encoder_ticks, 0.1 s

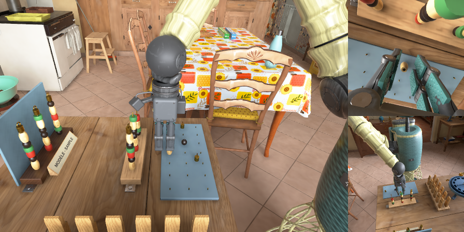R joints 153 28 22 126 -49 -48 51, 582 -200 49, 0 0 -100, -6 -100 0, 28. Torso joints 466. Camera 613 266 427, -10 -84 -54, -100 9 4
3792,2366,2299,3482,1488,1505,2630,28,466

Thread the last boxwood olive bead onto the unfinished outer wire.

3781,2360,2292,3484,1480,1521,2634,28,466
